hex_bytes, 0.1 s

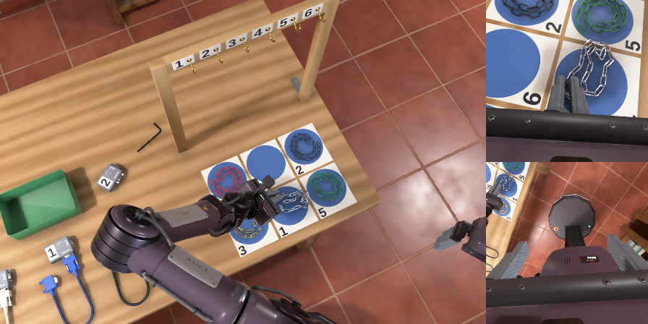R 354 697 94, 0 100 0, 86 0 -51, 110. L 102 1227 348, 56 74 38, 56 0 -83, 6. Camera 2063, 1 94 34, 100 -1 0

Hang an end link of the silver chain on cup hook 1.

8008008008008008000008007FF8007E67FD80FF16
